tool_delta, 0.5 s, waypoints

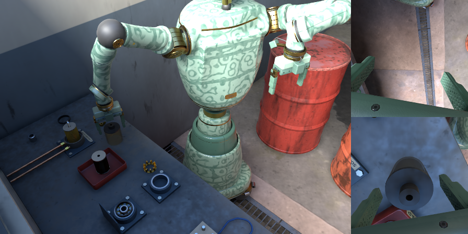R -327 880 952, 1 100 1, 93 -1 37, 95. L 362 629 864, 0 100 0, 93 0 37, 110. Base. Camera 958, -3 66 75, 100 5 0

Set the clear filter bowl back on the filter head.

R500499515500500500500 L500500500500500500500 B500500500
